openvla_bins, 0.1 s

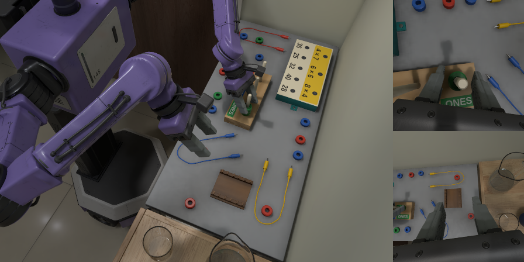R 20 22 717, 53 57 63, -27 82 -51, 48. L 175 -88 1109, 38 75 55, -66 63 -40, 48. Camera 974, 1 -53 -85

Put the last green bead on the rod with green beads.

128 128 128 128 128 128 129 125 125 127 128 128 128 129
